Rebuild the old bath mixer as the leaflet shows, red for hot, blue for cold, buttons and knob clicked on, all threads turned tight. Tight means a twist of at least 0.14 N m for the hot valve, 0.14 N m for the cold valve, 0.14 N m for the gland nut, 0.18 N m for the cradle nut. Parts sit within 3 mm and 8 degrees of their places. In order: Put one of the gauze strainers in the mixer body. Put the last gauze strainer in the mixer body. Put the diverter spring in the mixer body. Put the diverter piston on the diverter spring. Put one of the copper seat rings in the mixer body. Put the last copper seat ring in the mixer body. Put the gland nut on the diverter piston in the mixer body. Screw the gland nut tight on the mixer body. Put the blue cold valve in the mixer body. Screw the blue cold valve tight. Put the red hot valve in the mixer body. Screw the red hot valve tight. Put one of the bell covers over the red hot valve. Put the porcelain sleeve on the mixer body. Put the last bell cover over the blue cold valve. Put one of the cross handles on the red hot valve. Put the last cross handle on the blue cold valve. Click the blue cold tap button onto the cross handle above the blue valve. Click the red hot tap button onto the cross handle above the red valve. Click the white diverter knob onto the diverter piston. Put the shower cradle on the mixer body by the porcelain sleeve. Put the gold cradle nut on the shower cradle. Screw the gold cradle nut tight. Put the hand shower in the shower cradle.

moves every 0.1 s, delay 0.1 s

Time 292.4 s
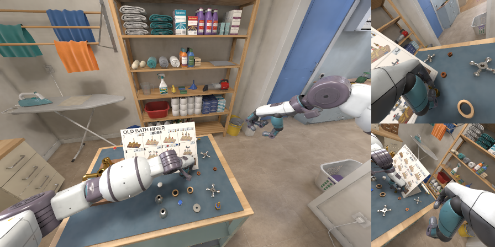C536 R583589354500600500436500577014t524534633i526583635m509555593e671544247 L503666354500600500447500415000t524454633i528430635m509446586e383614284

hold
L500498500m500500496
L500494500
L499486500500499500500e497492504
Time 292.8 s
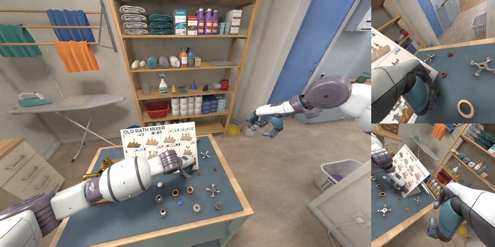C536 R583589354500600500436500577014t524534633i526583635m509555593e671544247 L503666353500600500447500415000t524454633i528430635m509446582e383614284

L497477500m500498498e495488505
L488470499500497500500e489486502
L476468498500495500500e481485495
L464468497500493500500e473483489
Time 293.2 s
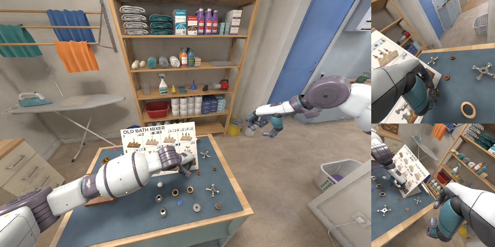C536 R583590354500600500436500577014t524534633i526583635m509555593e671544247 L501658354500600500449500414000t524454633i528430635m509445579e381610285

L456468497500492500500e468480484
L451473495499491500500e467480480
L450475496499490500500e467480477
L450476497499490500500e468479476
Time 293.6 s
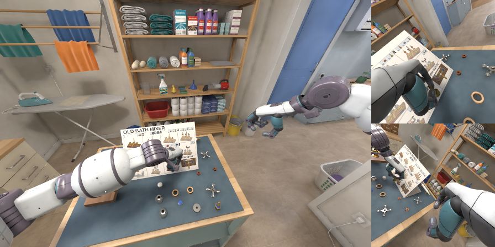C536 R583590354500600500436500577014t524534633i526583635m509555593e671544247 L487647352501600501457501410000t524454633i528430635m509444578e368603279

L450476497500491500500e469478474
L449476496500491501500e470477473
L449476496499490501500e472477473
L449476496499490500500e473476472
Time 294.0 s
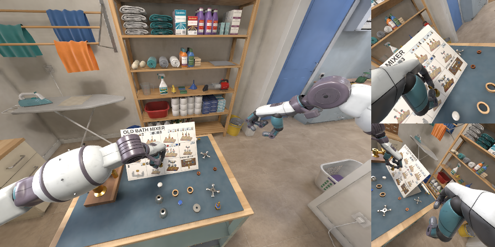C536 R583589354500600500436500577014t524535633i526583635m509555593e671544247 L464635351501600501471501404000t524454633i528430635m509444578e355594268

L449477496499491500500e474476470
L449476496500491501500e476475469
L450476496500491501500e478474469
L450477496499490500500
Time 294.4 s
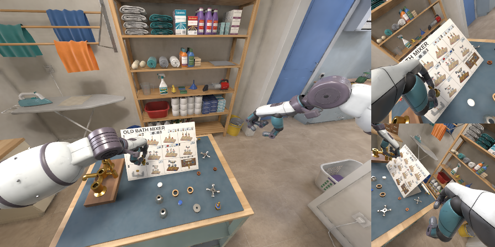C536 R583589354500600500436500577014t524534633i526583635m509555593e671544246 L443626349501600501484501401000t524454633i528430635m509444578e344584255

L450477496499490500500
L449476496500490500500
L449476496500491501500
L449477496499491501500
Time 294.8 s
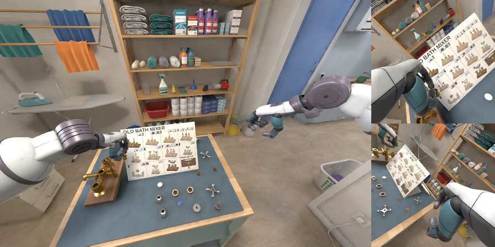C536 R583589354500600500436500577014t524534633i526583635m509555593e671544247 L423616348501600501498501400000t524454633i528430635m509444578e337574242

L449478496499490500500
L448480496500489500500e490475469
L447483496500489501500
L452495496500488501500
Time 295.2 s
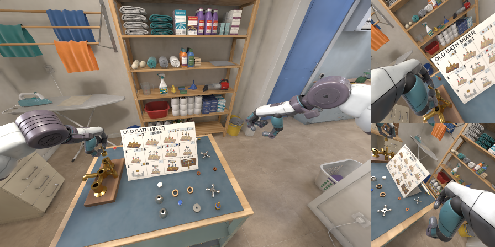C536 R583589354500600500436500577014t524534633i526583635m509555593e671544247 L402607346501600500512500401000t524454633i528430635m509444578e332565230

L464517497499488500500
L479538498500489500500
L491550500500492501500
L498553500500494501500
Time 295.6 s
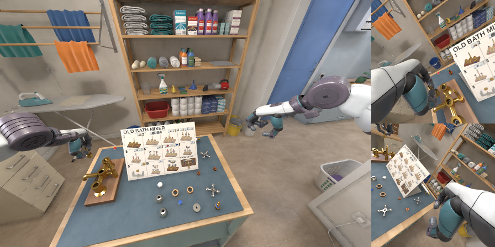C536 R583590354500600500436500577014t524534633i526583635m509555593e671544247 L386612345501600500528500404000t524454633i528430635m509444578e330562222

L501549500500496501500
L502541500501497501500
L501533499501497500500e502509503
L501524499e501505502
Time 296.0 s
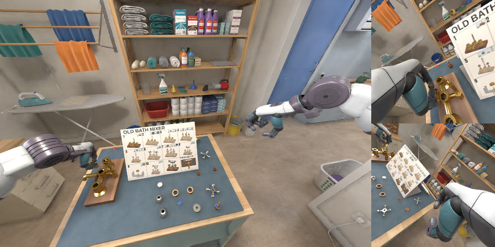C536 R583589354500600500436500577014t524534633i526583635m509555593e671544247 L386632345500600500534500406000t524454633i528430635m509444578e332568223

L500515500500499500500
L501507501
hold
hold
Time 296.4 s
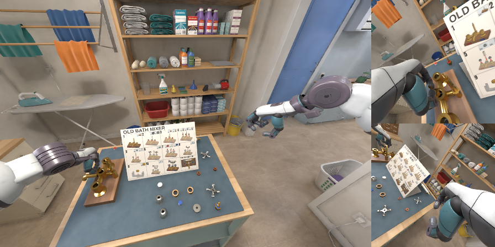C536 R583589354500600500436500577014t524534633i526583635m509555593e671544246 L386639345500600500536500407000t524454633i528431635m509444578e332570223

hold
L498501501
L496503503
L496505503
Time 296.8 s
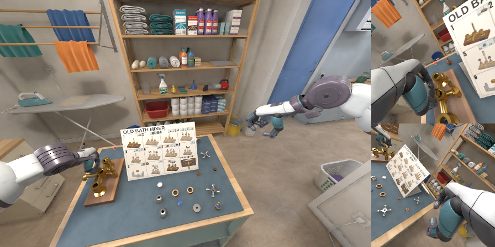C536 R583589354500600500436500577014t524535633i526583635m509555593e671544247 L386639345500600500536500407000t524454633i528431635m509444578e332570223

L498505502
L500504500
L500503500t502495498
L500503500
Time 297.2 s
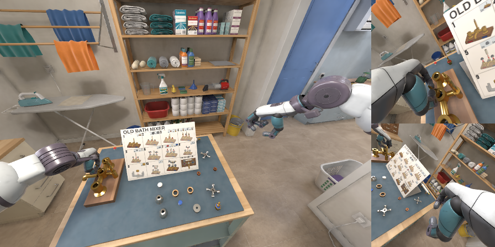C536 R583589353500600500436500577014t524534633i526583635m509555593e672544246 L385641346501600500536500407000t524454633i528431635m509444578e332571224

L500503500
L500502500
hold
hold
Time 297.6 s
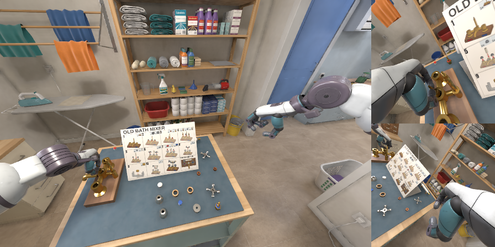C536 R583589354500600500436500577014t524535633i526583635m509555593e671544246 L385642346500600500536500407000t525454633i528430635m509444578e332571224

hold
L500506500
L500511500
L500512499
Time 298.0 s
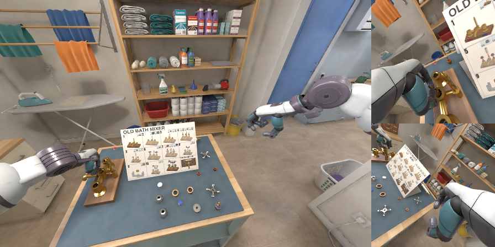C536 R583589354500600500436500577014t524534633i526583635m509555593e671544247 L385643346500600500536500407000t525454633i528430635m509444578e332572224

L500507500
L500504500
hold
hold
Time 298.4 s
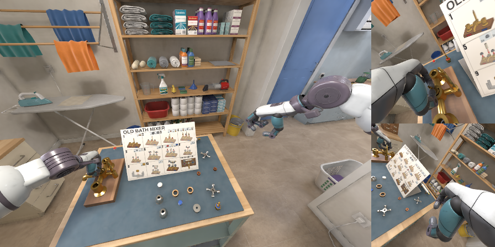C536 R583589354500600500436500577014t524534633i526583635m509555593e671544246 L385646346500600500536500407000t525454633i528431635m509444578e333573224

hold
L499500500500499500500t501498499i500502499
Lt500499500i500501500
L500500500500498500500t500501500i500499500
L500500500500498500500
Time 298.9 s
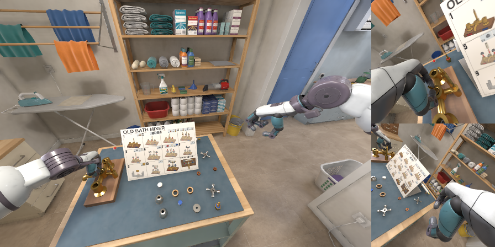C536 R583589354500600500436500577014t524534633i526583635m509555593e671544247 L385646346500600500537500407000t525455633i528430635m509444578e333573224

Lt500501500i500499500
Lt500501500i500498500
Lt500504500i500496500
Lt500504499
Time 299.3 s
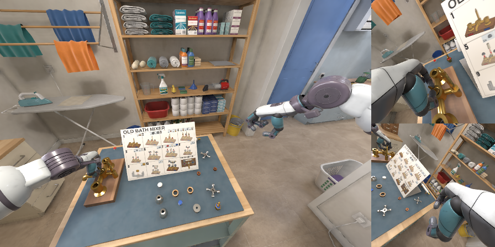C536 R583589354500600500436500577014t524534633i526583635m509555593e671544246 L385646346500600500538500408000t525456633i528429636m509444578e333573224

Lt500502500
R499502500t500498500i500501500 L500498500i499499500m500501504
R495509501 L500490500500501500500m500500507
R490519503 L500479500500502500500m500500507
